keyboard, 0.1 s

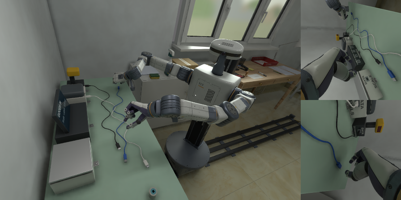R -181 584 1000, -15 71 69, -98 0 -21, 16, tips 15 25 124, 15 68 125, 7 44 74, -10 40 66, -21 39 60. L -47 469 468, -66 71 -26, 38 0 -93, 17, tips 15 -25 124, 15 -69 125, 6 -44 74, -10 -40 66, -22 -39 59. Base. Camera 638, 7 58 81, 99 -11 0

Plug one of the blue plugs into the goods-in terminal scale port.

R> d1 f9 L> x1
